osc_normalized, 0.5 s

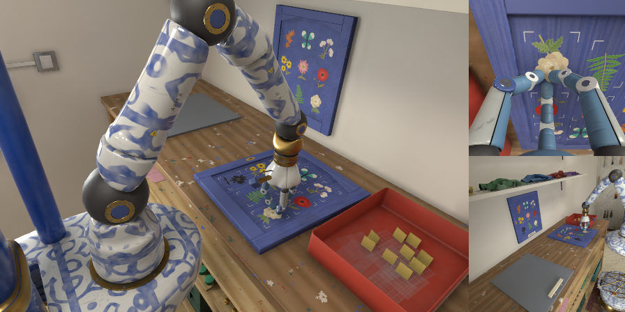R 450 -35 43, 0 1 -100, 54 84 1, 8, tips 0 -13 147, 10 6 146, -10 6 147. Base. Camera -29 -462 593, 51 68 -53, 81 -59 3

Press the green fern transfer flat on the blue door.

[0.027, 0.560, 0.015, 0.000, 0.000, 0.000, 0.89, 0.000, 0.000, 0.000, 0.000, 0.000, 0.000, 0.000, 0.000, 0.000, 0.000, 0.000, 0.000]
